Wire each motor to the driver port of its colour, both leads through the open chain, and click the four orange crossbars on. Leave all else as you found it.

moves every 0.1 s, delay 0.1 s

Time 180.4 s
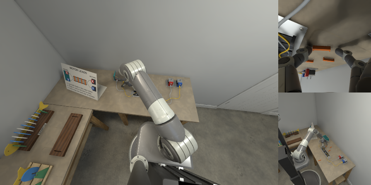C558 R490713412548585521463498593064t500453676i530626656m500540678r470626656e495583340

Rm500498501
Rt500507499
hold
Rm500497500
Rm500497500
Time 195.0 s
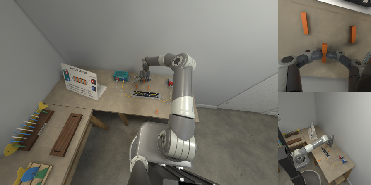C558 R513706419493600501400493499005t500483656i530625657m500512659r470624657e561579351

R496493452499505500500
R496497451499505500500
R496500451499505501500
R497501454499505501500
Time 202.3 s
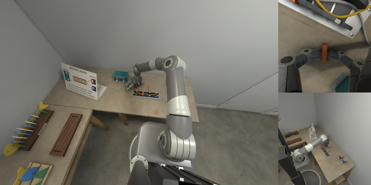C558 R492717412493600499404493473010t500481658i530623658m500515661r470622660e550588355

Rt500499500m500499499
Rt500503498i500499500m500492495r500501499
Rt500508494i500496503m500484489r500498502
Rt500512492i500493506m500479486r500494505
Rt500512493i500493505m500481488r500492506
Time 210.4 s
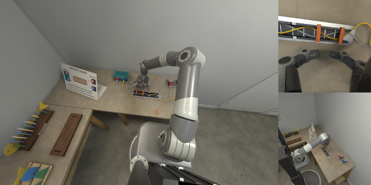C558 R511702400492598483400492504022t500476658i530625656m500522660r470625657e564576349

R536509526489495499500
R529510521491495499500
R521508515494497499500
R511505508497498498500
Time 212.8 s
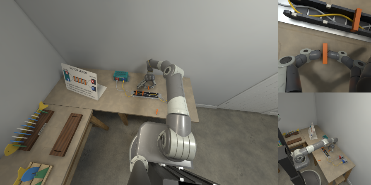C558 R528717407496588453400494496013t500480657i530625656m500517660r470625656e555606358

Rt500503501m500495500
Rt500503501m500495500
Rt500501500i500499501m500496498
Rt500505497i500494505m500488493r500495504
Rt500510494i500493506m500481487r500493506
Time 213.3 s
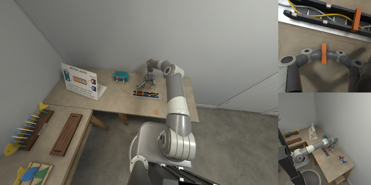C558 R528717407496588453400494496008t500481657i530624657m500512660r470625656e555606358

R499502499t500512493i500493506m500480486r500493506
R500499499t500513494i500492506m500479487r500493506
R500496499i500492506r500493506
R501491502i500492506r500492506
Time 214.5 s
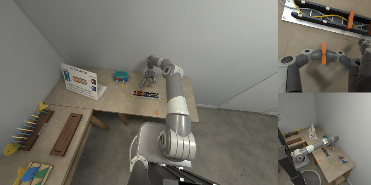C558 R528710410496588453400494496007t500482657i530599675m500512660r470602673e553605358

Ri500513492r500513492
Ri500513492
Ri500513491r500512491
Ri500512491r500511491
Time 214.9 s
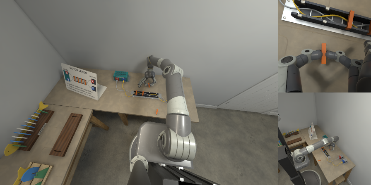C558 R528710410496588453400494496007t500482657i530612667m500512660r470615665e553605358

Ri500512490r500510492
Ri500510491r500507493
hold
hold
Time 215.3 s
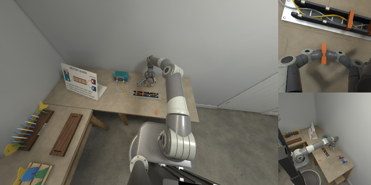C558 R528710410496588453400494496007t500482657i530625656m500512660r470624657e553605358

hold
R500498490500502500500
R500496479500504500500
R501493469500506500500
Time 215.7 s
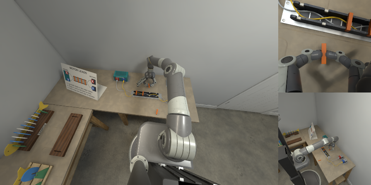C558 R528709406495588453400494499007t500482657i530626655m500512660r470625656e558600356

R501492462500508500500
R501492459500509500500
R501491461500508501500
R501493468500507501500e523479487
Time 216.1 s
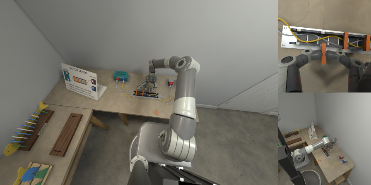C558 R528706389490589455401494511007t500482657i530626655m500512660r470625656e570584350

R500495476499505500500e517487490
R500497487499503500500e508494495
hold
hold
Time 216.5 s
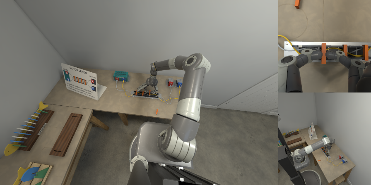C558 R528704382487589455402494516007t500482657i530626655m500512660r470625656e574580347

hold
R500510499499499501500
R500518500
R501517501
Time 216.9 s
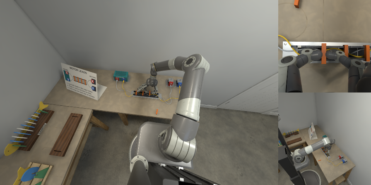C558 R528708382487588454401493516007t500482657i530626655m500512660r470625656e574583349

R501510500
R500506500
R500505500
R500504500
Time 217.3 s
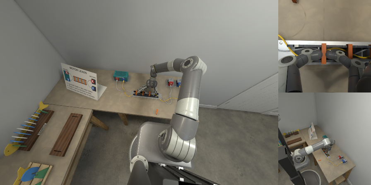C558 R528712382487588454401493516006t500482657i530626655m500512660r470625656e574586350

R500504499
R500507499
R500509500
R500509500i500499501r500499502
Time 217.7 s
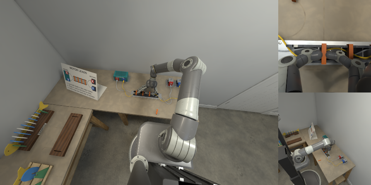C558 R528713383487588454401493516006t500482656i530626655m500512659r470625656e574586350

R500509500
R501506500r500499501
R501502500r500501499
R500498500
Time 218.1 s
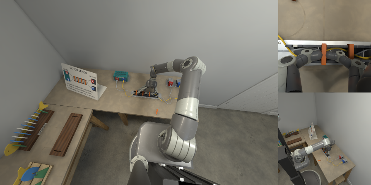C558 R528713383487588455401493516006t500482656i530625656m500512658r470624657e574586350

R500496500
R500496499
hold
hold
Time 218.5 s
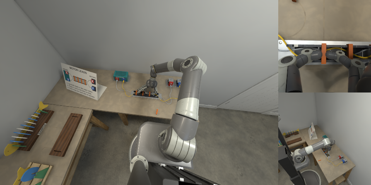C558 R528712382487588454401493515007t500482657i530625656m500512660r470626655e574585349

Rt500504498m500492496
Rt500501500m500497499
Rt500499500m500501500
Rt500498500m500502500
Rt500497499m500503499
Rt500495499m500504499
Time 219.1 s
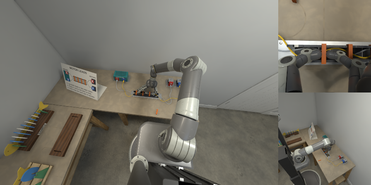C558 R528711382487588454401493515011t500480658i530625656m500514661r470626655e574585350

Rt500494500m500508500r500499501
Rt500497500i500500501
Rm500504500
Rr500499501
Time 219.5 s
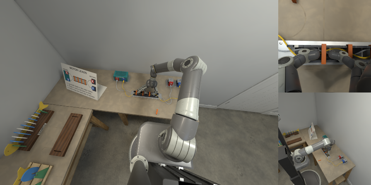C558 R528711382487588454401493515023t500476657i530626656m500521661r470626656e574585349

hold
hold
hold
R502493505
R503485507
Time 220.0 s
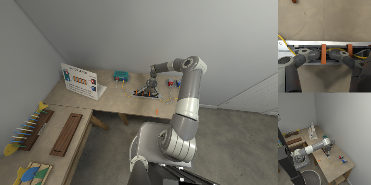C558 R528710383487588454401493515022t500476657i530625657m500521660r470625657e574585349

R507480500502501500500
R511478488504502499500
R513484471506503499500
R514493459507503499500
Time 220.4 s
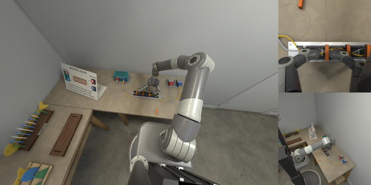C558 R532702378487591460402493518022t500476657i530625657m500521660r470625657e579573343

R514498454508503499500e522467471
R515499454508504499500
R515500453507504499500
R514501454507503498500
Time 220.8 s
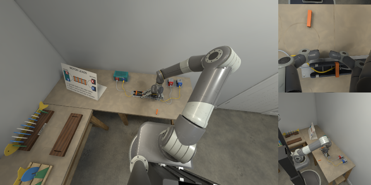C558 R539702358487595472403493523022t500476657i530625657m500521660r470625657e586558330

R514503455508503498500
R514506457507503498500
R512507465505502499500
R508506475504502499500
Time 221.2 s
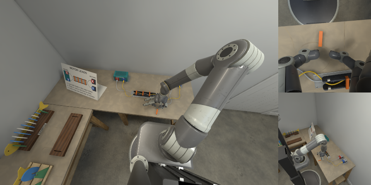C558 R545704340488598483404493526022t500476657i530625657m500521660r470625657e585548322

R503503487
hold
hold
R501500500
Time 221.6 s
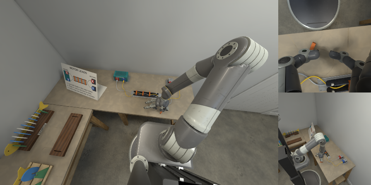C558 R546705336489598485404493527022t500476657i530625657m500521660r470625657e583546321

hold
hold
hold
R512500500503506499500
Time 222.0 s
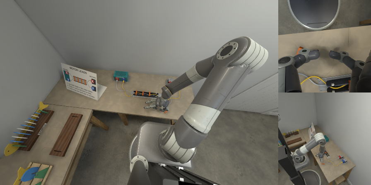C558 R546705336489598485404493527022t500476657i530625657m500521660r470625657e583547321

R526500499506513498500
R537499498508519497500
R542499498508522496500
R538499499507520496500
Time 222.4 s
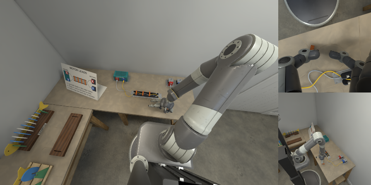C558 R561705336490600498414493551022t500476657i530625657m500521660r470625657e582541315

R530499499506516496500
R516499500503508497500
R505499501501502498500
R501500500500500499500
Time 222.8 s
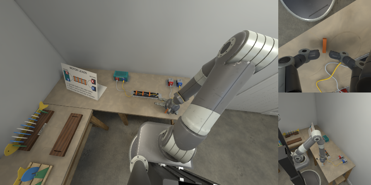C558 R569705336494600505423492563022t500476657i530625657m500521660r470625657e577539315

hold
hold
R499511501
R498522502
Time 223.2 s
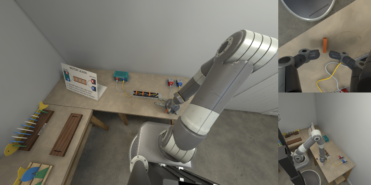C558 R569707336494600505422492563022t500476657i530625657m500521660r470625657e575540319

R498524502
R499521501500499499500
R500516500
R500511501
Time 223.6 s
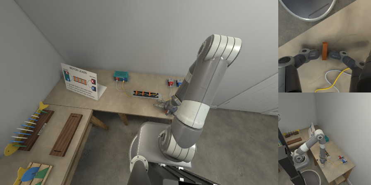C558 R568717337495600504422493562022t500476657i530625657m500521660r470625657e568549330

R500506501
R500502500500500500500
Rt500500502
hold
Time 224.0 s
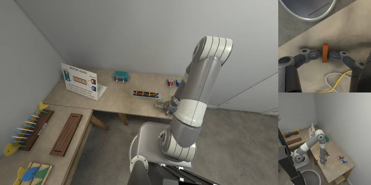C558 R569718337495600504422493562022t500476657i530625657m500521660r470625657e567550332

Rt500503502m500496500
Rt500504501m500495500
Rm500495500
Rt500503501m500495500
Rt500503501m500495500
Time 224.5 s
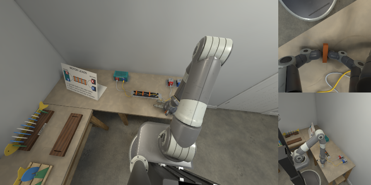C558 R569718337495600504422494562014t500480657i530625657m500517660r470625657e567550332

Rm500495500
Rt500503501m500495500
Rt500501499i500499501m500496497r500499501
Rt500506496i500496503m500488492r500494505
Rt500511493i500492506m500481486r500493506
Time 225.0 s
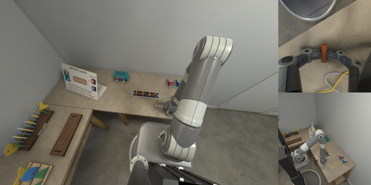C558 R569718337495600504422494562008t500481657i530625657m500513660r470625657e567550332

Rt500512493i500492507m500480487r500493506
R499497500t500512494i500492506m500480488r500492506
R500493500t500512495i500492506r500492506
R501489499i500491506r500492506
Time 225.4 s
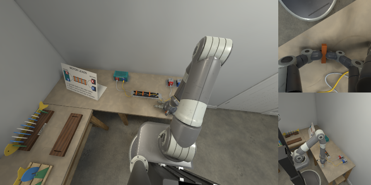C558 R568717337495600504422493562006t500483656i530615665m500511659r470615665e568549331

R501487499i500497502r500492505
R501484499r500492505
R501483499i500504498r500493504
R501490499r500492504
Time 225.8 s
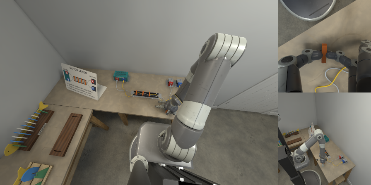C558 R569711336495600504422493562005t500483656i530604673m500512659r470606671e572542322

R500497500
Rr500494503
Ri500499500r500494503
Ri500505496r500509495
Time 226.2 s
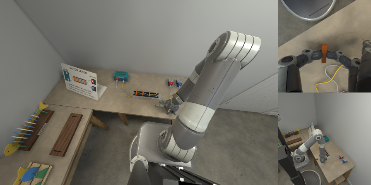C558 R569709336495600504422493562005t500483656i530608670m500512659r470599675e573542321

Ri500509494r500513492
Ri500512491
Ri500511491r500513492
Ri500509493r500512491
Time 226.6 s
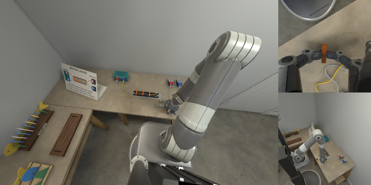C558 R569709336495600504422493562005t500483656i530616664m500512659r470609668e573542321

Ri500509493r500512491
Rr500509492
Rr500507494
hold
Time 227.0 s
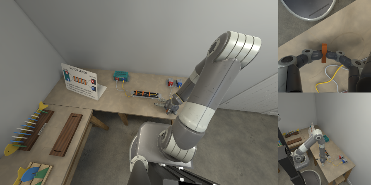C558 R569709336495600504422493562005t500483656i530626656m500512659r470623658e573542321

hold
R494495511500496500500
R488490524500491500500
R482489536500487500500
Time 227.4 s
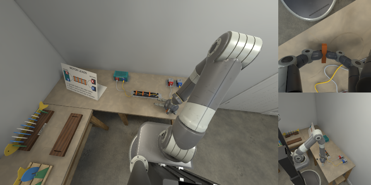C558 R567707340495600504419493558005t500483656i530625657m500512659r470625656e576541319

R477491544500484501500
R475495548500483501500
R475498549500483500500
R475500549500484500500
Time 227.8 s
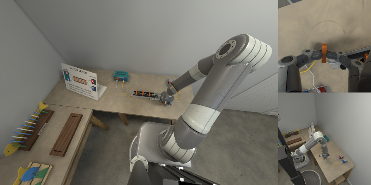C558 R557704359494600502407493537005t500483656i530625657m500512659r470626656e581547322

R475501547501484501500e507524519
R480501539501487501500
R486501529501490501500
R491500515
